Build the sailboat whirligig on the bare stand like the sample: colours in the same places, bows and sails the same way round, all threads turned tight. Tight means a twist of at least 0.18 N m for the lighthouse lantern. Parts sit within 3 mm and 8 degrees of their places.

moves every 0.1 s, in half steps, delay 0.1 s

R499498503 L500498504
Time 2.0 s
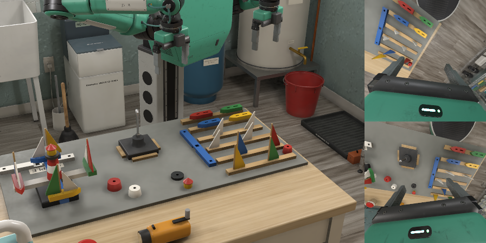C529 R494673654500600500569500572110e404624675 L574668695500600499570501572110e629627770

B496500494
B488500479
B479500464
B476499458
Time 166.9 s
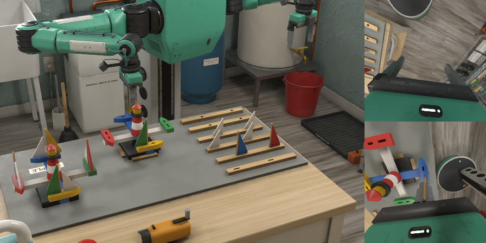C529 R459716672500600500458500591003e370664699 L618688752500600500578500563110e652650837

R498514501
hold
hold
hold
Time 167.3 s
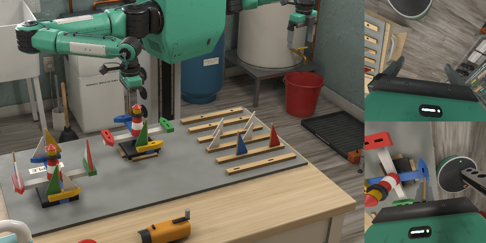C529 R459718672500600500458500591003e370664699 L618688752500600500578500563110e652650837

R501502502
R501508502
R499508503
R499502503500500500513
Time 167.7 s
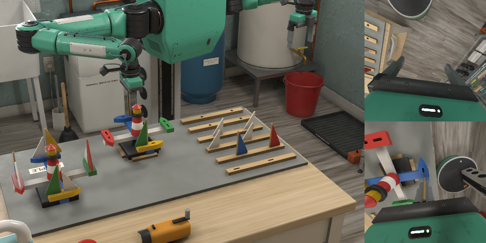C529 R459720672500600500458500591003e370664699 L618688752500600500578500563110e652650837

R499500503
hold
hold
R499496503
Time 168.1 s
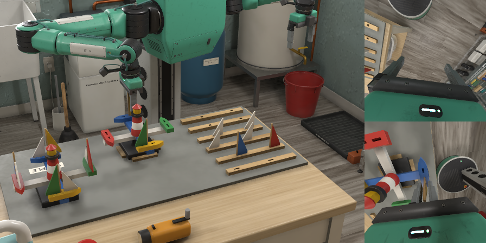C529 R459720672500600500458500591016e370664699 L618688752500600500578500563110e652650837

R499480503
R499458503
R501432502
R503416501
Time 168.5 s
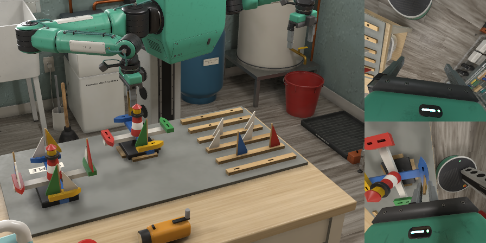C529 R459714673500600500458500591016e370664699 L618688752500600500578500563110e652650837

R507414501
R517426502500500500512
R546462500
R574498498
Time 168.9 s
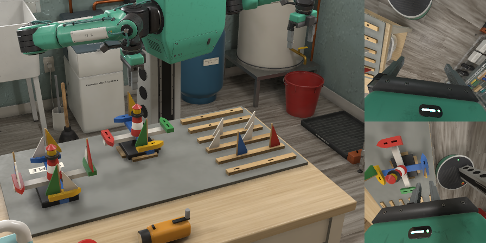C529 R461699672501600500458500591022e372664695 L618688752500600500578500563110e652650837

R594520496
R602528499e591498411
R605530500e597496415
R604530498e601498422 Le499496498
